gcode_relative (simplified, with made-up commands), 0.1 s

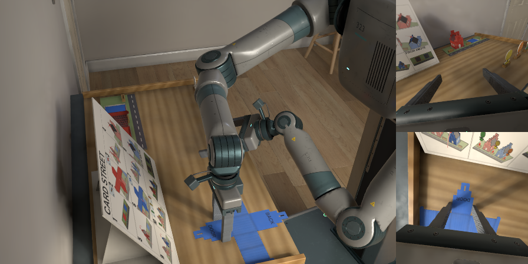R 609 107 23, 0 0 -100, -14 -99 0, 61. L 501 -202 48, 70 -58 -42, -64 -77 0, 128. Base. Camera 957 751 908, -31 -72 -62, -92 40 0

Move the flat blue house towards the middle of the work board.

T1 G91 G1 X1.5 Y-4.9 Z11.9 A0.0 B0.0 C0.0 S60.3
T2 G91 G1 X0.3 Y0.1 Z-0.2
